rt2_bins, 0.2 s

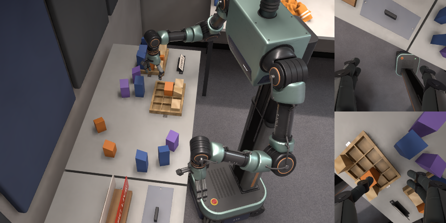R 403 -379 151, 0 1 -100, 52 -85 -1, 74, tips 0 -46 145, 12 45 147, -12 45 147. L 404 341 222, 0 0 -100, 0 -100 0, 126, tips 0 75 145, 12 -74 147, -12 -74 147. Base. Camera 663 884 1365, -16 -62 -77, -97 26 0

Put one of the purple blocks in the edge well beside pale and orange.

0 165 122 130 128 127 88 105 128 128 128 128 128 128 128 128 128 128 128 128 128 128 128 0 128 128 128 128 128 128 128 128 128 128 128 128
